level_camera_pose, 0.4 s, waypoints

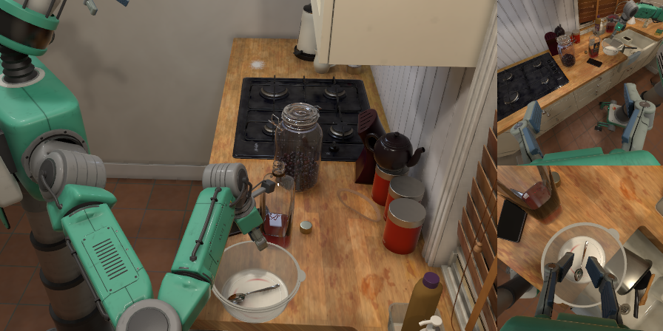R 18 835 819, 31 94 16, 45 0 -89, 23. L -406 523 1466, 69 56 -46, -48 -12 -87, 116. Base. Camera 996, 0 60 80, 100 1 0
R505709455531594516545500411023 L399631617569556454452488413116 B500500500

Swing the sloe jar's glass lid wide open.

R508687476527594518554500416064
